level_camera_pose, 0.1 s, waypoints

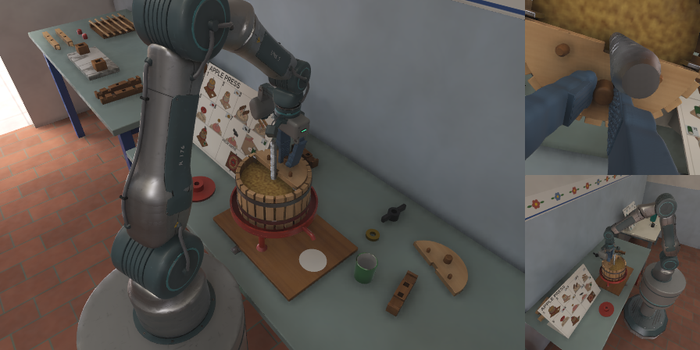R 47 665 819, -2 100 1, -62 -2 78, 18. Base. Camera 904, -1 66 75, 100 2 0
R512666455498600501438498578018 B500500500

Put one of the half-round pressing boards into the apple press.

R511669455500600503438498578000
